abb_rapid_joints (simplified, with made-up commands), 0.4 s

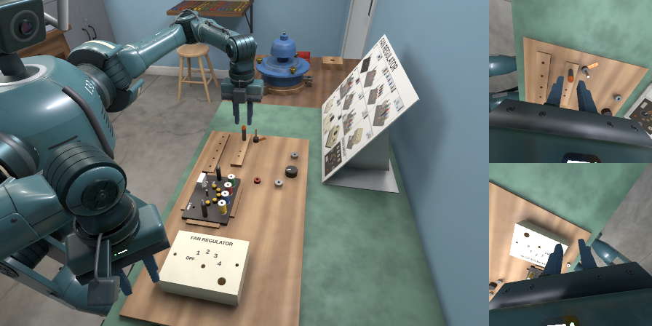R joints 131 62 -114 123 -67 90 -72, 353 -248 142, 0 0 -100, -77 -64 0, 30. L joints 111 66 -103 115 101 -92 -42, 400 290 93, 0 -1 -100, 100 0 0, 27. Torso joints 243. Base. Camera 560 -424 548, -17 74 -65, 98 20 -3
T_ROB_R: MoveAbsJ [131.1,61.5,-114.3,123.4,-67.3,90.4,-71.8], v10, fine, tool0;
T_ROB_R: g_MoveTo 30.2;
T_ROB_L: MoveAbsJ [111.0,65.8,-103.0,115.0,100.8,-91.6,-41.5], v10, fine, tool0;
T_ROB_L: g_MoveTo 26.7;
Set_torso [243.5];
Set_base [0.0,0.0,0.0];

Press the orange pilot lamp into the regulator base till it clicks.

T_ROB_L: MoveAbsJ [107.0,66.2,-104.4,116.0,97.1,-87.7,-41.1], v100, fine, tool0;
Set_base [-0.2,0.0,0.0];
